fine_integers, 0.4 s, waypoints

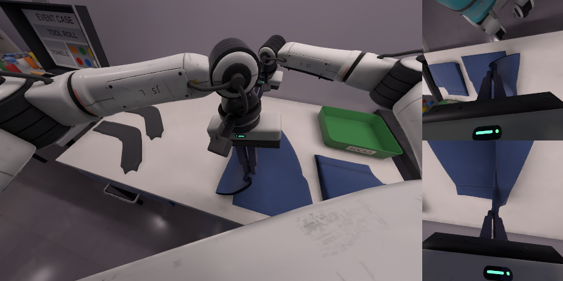R 632 -369 953, 31 -20 -93, 52 85 -1, 5. L 281 -163 1024, -16 -25 -95, 50 81 -30, 7. Base. Head -15 52. Camera 143 -19 1360, 59 -16 -79, -26 -97 0
63155,-36915,95280,7494,26786,-1517,512,28068,-16260,102354,-8251,-29119,4457,678,0,0,0,-2628,9070

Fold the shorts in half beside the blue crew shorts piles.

61808,-39080,94463,7119,26692,-1456,662,26313,-18809,101658,-8195,-28825,5224,400,-19,2,0,-2588,9063
